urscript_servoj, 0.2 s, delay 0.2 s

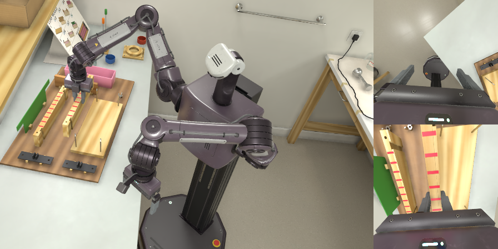R joints 18 135 -43 109 -56 33 60, 280 -572 177, 1 0 -100, -58 82 -1, 24. L joints 143 6 -127 80 -74 57 154, 509 53 328, 0 0 -100, 0 -100 0, 110. Torso joints 730. Base. Camera 990 457 1280, -61 -38 -69, -65 74 17
servoj([0.3087, 2.3560, -0.7587, 1.9091, -0.9831, 0.5806, 1.0544]) # right
rq_move(200) # right
servoj([2.5011, 0.1009, -2.2210, 1.3884, -1.2943, 0.9939, 2.6817]) # left
rq_move(0) # left
set_torso([0.730])
set_base([0.000, 0.000, 0.0000])

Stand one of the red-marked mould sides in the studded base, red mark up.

servoj([0.4812, 2.3855, -0.7712, 2.0057, -1.1233, 0.5750, 1.0274]) # right
rq_move(255) # right
servoj([2.4978, 0.0966, -2.2229, 1.3830, -1.2930, 0.9944, 2.6811]) # left
set_base([0.000, 0.000, 0.0002])
